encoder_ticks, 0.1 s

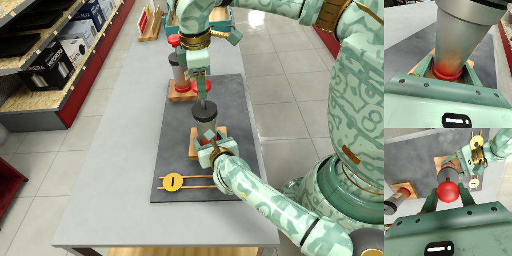R joints 112 47 -81 106 -126 130 29, 492 -222 1009, 0 0 -100, 27 96 0, 48. L joints 68 2 -81 70 119 -33 127, 492 -221 806, -2 -93 -36, -100 2 0, 70. Torso joints 226. Base. Camera 622 243 1383, -12 -67 -73, -94 31 -12
3327,2583,1127,3254,611,3530,2381,48,2824,2073,1123,2839,3397,1676,3492,70,226,0,0,2048

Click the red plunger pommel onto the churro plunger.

3306,2589,1129,3266,606,3512,2394,37,2825,2071,1120,2834,3400,1672,3496,59,226,0,0,2048
